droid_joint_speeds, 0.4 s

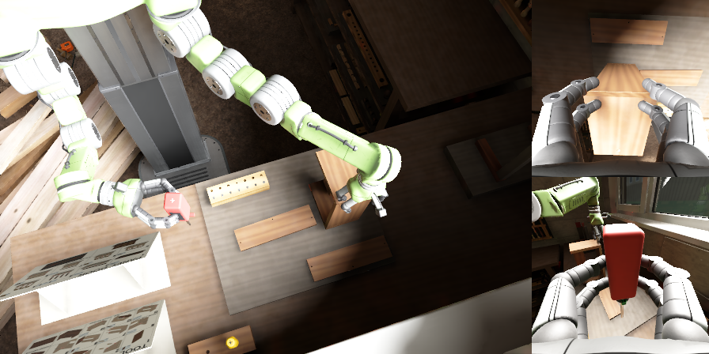R joints -6 -23 69 86 85 -87 75, 518 53 1231, 45 88 -16, 89 -46 0, 35, tips 18 -23 145, 18 28 146, -18 28 146, -18 -23 144. L joints 32 69 22 15 49 -134 108, 608 527 1117, 0 1 -100, 1 -100 -1, 60, tips 19 38 146, 18 -38 147, -18 -37 145, -18 36 144. Torso joints 753. Base. Camera 901 188 2208, -37 10 -92, 30 95 -2

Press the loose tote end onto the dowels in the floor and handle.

[0.00, 0.00, 0.00, 0.00, 0.00, 0.00, 0.00, 0.84, 0.000, 0.000, 0.000, 0.000, 0.000, 0.000, 0.000, 0.000, 0.000, 0.000, 0.000, 0.000, 0.00, 0.01, -0.01, 0.00, 0.00, 0.01, 0.00, 0.52, 0.000, 0.000, 0.000, 0.000, 0.000, 0.000, 0.000, -0.002, 0.003, 0.000, 0.006, 0.004, -0.001, 0.000, 0.000, 0.000]
